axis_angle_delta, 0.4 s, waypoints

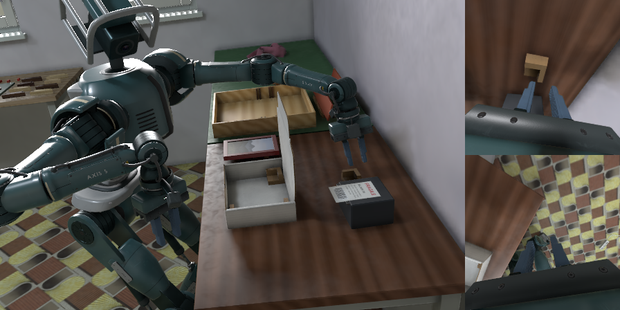R 329 -362 148, -1 -1 -100, -42 -91 1, 32. L 658 160 79, 21 -13 -97, 90 42 14, 29. Base. Camera 821 -1053 747, -37 81 -46, 93 36 -12

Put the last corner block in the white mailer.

right position: 0.0 0.0 0.0
left position: 0.0 0.2 -4.3; rotation: -0.75 -0.67 0.01 0.4; gripper: 2.3
base: 0.0 0.0 0.0
